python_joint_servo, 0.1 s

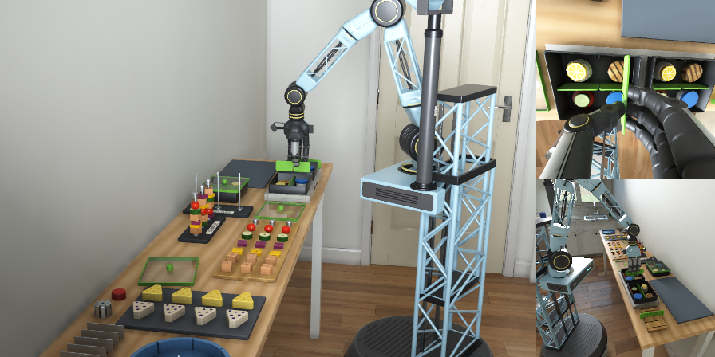R joints -46 12 -23 128 -6 41 90, 511 162 1005, 7 -13 -99, 46 -87 15, 0, tips 0 -11 175, 30 9 177, 0 8 177, -30 8 177. Torso joints 478. Base. Camera -1099 2315 1688, 61 -75 -27, -77 -63 0
arm.servo_j([-0.798, 0.214, -0.404, 2.228, -0.104, 0.707, 1.565])
arm.gripper.move(0.000)
arm.move_thumb(0.000, -0.011, 0.175)
arm.move_index(0.030, 0.009, 0.177)
arm.move_middle(0.000, 0.008, 0.177)
arm.move_ring(-0.030, 0.008, 0.177)
torso.move(0.478)
base.move(0.000, 0.000, 0.000)

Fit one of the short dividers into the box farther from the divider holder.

arm.servo_j([-0.850, 0.219, -0.375, 2.232, -0.097, 0.709, 1.637])
arm.move_thumb(0.000, 0.021, 0.155)
arm.move_index(0.030, -0.008, 0.169)
arm.move_middle(0.000, -0.009, 0.169)
arm.move_ring(-0.030, -0.010, 0.169)
